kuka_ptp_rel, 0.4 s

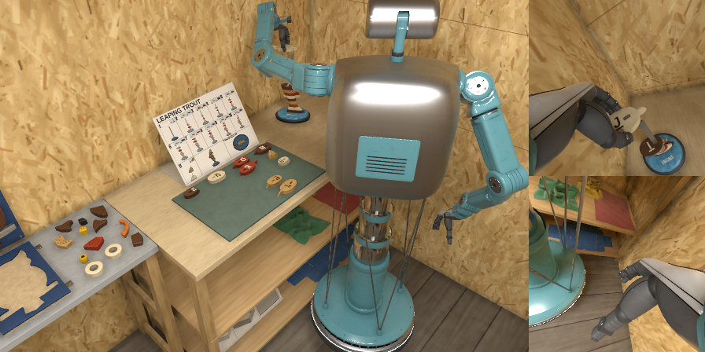R joints -31 28 -17 80 43 -19 -23, 100 -281 638, -28 3 -96, 91 34 -25, 96, tips 15 -12 123, 21 106 124, 4 106 125. L joints 77 50 -36 57 69 -81 0, 600 457 1211, 0 -20 -98, -100 0 0, 43, tips 15 -16 124, 21 -74 126, 4 -75 125. Torso joints 419. Base. Camera -1297 81 1950, 77 21 -61, 22 -97 -5

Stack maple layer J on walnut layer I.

R: PTP_REL {A1 -0.17, A2 -0.03, A3 0.19, A4 0.30, A5 -0.20, A6 -0.16, A7 0.10}
L: PTP_REL {A1 -1.98, A2 2.37, A3 -2.49, A4 6.13, A5 1.63, A6 1.28, A7 5.00}
L: GRIP(28.4)
